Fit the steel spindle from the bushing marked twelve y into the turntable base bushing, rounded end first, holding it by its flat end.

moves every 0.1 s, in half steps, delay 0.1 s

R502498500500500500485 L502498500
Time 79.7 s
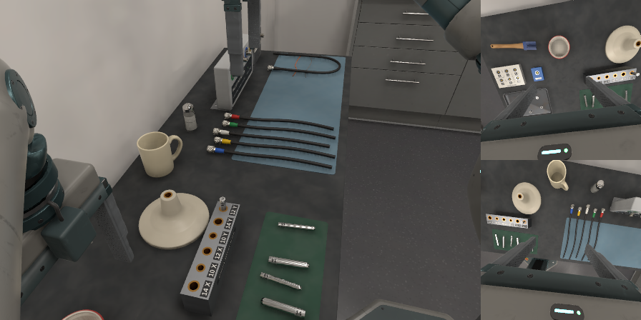C540 R501571416500600500527500596128e566518469 L453594298500600500527500596128e494540223

R500502490
R495508476500500500470
R486522449
R478534425500500500485
R473546403e432502449
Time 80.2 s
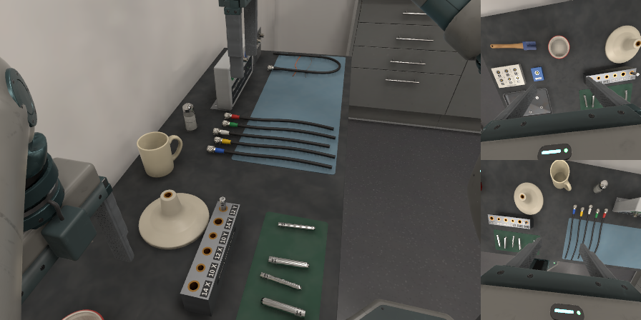C540 R499573411500600500527500596085e563518467 L453594298500600500527500596128e494540224

R469556390500500500485
R469564388
R469572388500500502485
R469578394e423526434
R471586399498500502485e425532432
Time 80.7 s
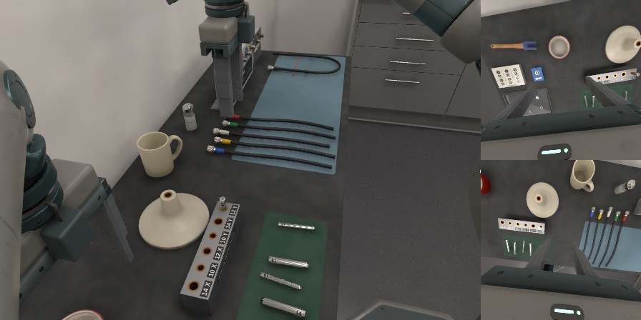C540 R492586389500600501527499596053e548520455 L453595297500600500527500596128e493540224

R474596409e431542439
R478604419e435552443
R483610435e444558453
R488612451
R493600470
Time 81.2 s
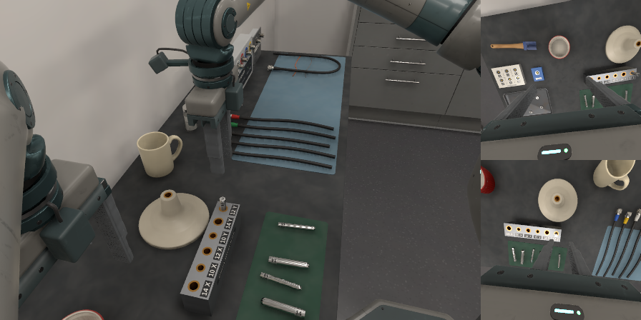C540 R487607372500600500527499596038e534528443 L453595297500600500527500596128e494540224

R497578484
R500550494
R502524498
hold
hold
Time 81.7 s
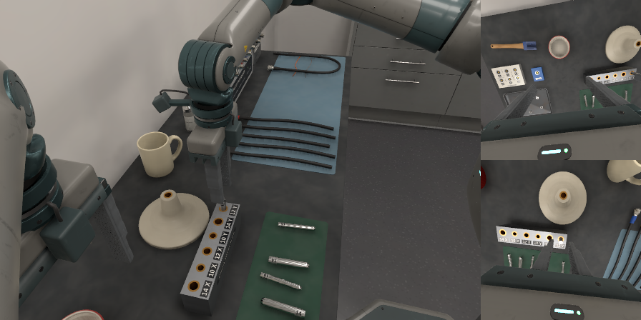C540 R486620368500600500527500596038e530536440 L453595297500600500527500596128e494540224

hold
hold
hold
R504498502
R504496504
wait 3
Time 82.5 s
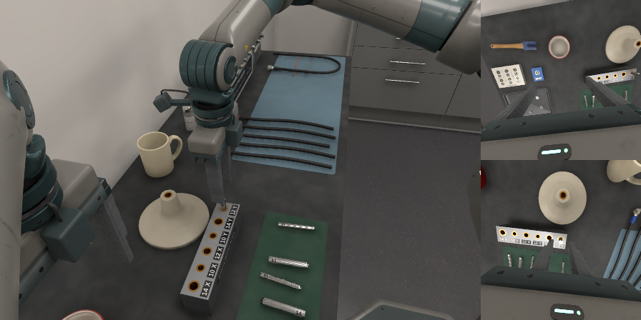C540 R486620369500600500527500596038e530536440 L453595297500600500527500596128e494540224

R504500500
R502512500
R502524498
R502538500
R502546500
R502540502
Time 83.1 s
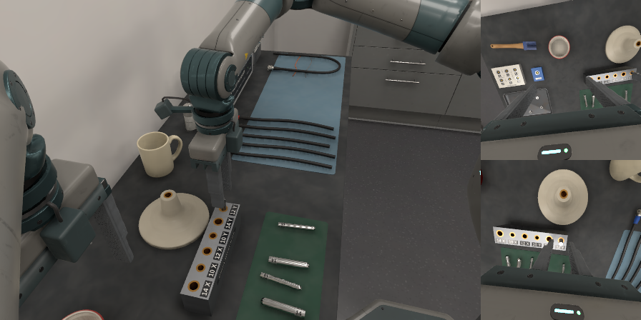C540 R486624368500600500527500596038e529538440 L453595297500600500527500596128e494540224

R502528500
R502514500
hold
hold
R504498502500500500462
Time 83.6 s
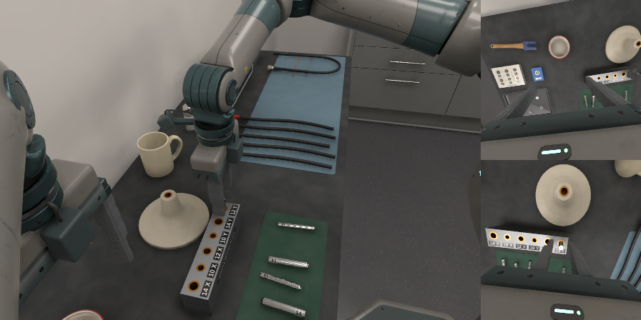C540 R486629368500600500527500596038e528542440 L453595297500600500527500596128e494540224

hold
R502498502
hold
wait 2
R502482500e500486496
R502462500
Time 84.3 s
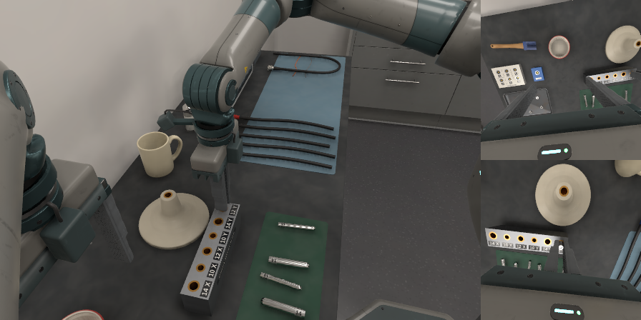C540 R486629368500600500527500596011e528542440 L453595297500600500527500596128e494540224

R502434500
R504414500
R504402502
R498402502
R474416507
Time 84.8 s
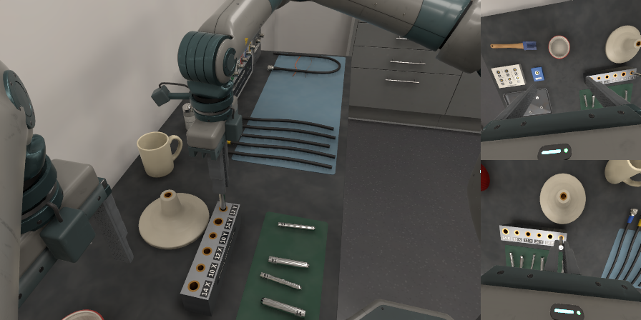C540 R486615368500600500527500596011e530534440 L453595297500600500527500596128e494539224

R443434511
R413458518e480496463
R393476521e472508453
R389494523e466518446
R397504521
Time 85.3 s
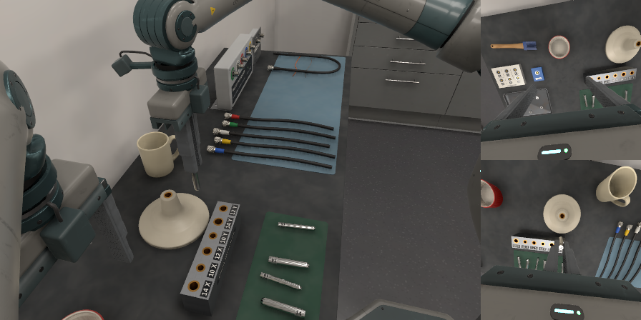C540 R471604371501600500527500596011e529530435 L453595297500600500527500596128e494539224

R419512518
R445516511
R472514509
hold
hold
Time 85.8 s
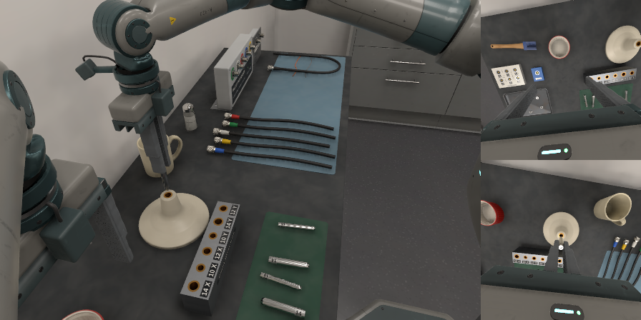C540 R457607374501600500527500596011e524535427 L453595297500600500527500596128e494540224

hold
hold
R502508500
R500518500
R500526500
R502526502
